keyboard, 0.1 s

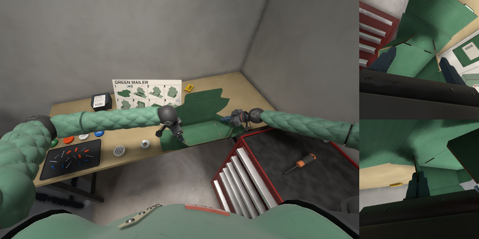R 289 743 575, -69 63 37, -47 -1 -88, 2. L -14 678 432, 20 96 19, -47 -7 88, 96. Base. Head -2 52. Camera 790, 0 79 61, 100 0 0

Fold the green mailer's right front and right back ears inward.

R> x2 L> d9 f2 s3 k3 e4 j4
